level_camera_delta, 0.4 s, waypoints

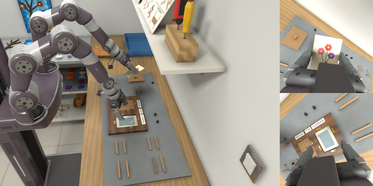R -66 783 824, 33 94 12, -15 18 -97, 94. L -19 719 1132, 65 76 5, 39 -28 -88, 89. Base. Camera 1709, 2 62 78, 100 -3 0

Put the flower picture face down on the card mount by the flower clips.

R555445422532529481500 L483459406442507493494 B500500500
